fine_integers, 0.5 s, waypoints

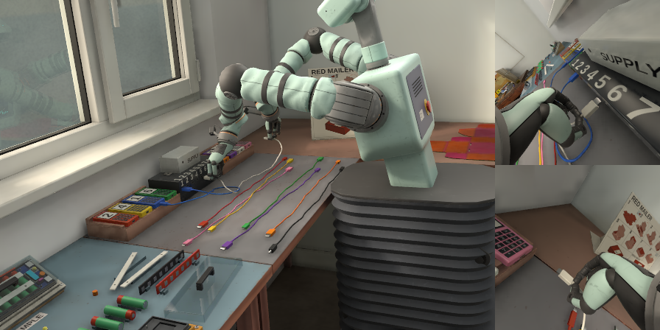R 518 -239 67, 11 -1 -99, -7 -100 0, 0, tips 14 32 91, 16 43 92, 5 38 52. L 566 117 35, 11 0 -99, 1 -100 0, 0, tips 14 -35 91, 15 -46 93, 6 -38 53. Base. Camera -239 1489 573, 43 -85 -30, -90 -42 -8
51845,-23870,6654,31305,-1147,1757,0,1405,3162,9081,1591,4270,9215,548,3765,5247,56554,11725,3523,31337,119,1736,0,1409,-3508,9092,1538,-4597,9302,571,-3755,5309,0,0,0

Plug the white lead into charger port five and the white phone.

51793,-23869,6669,31292,-1292,1767,0,1714,4762,8082,2000,2706,8005,545,3767,5265,57448,11704,3723,31327,-43,1763,0,2106,-6178,6487,2344,-1876,6493,568,-3758,5300,6,-11,-1
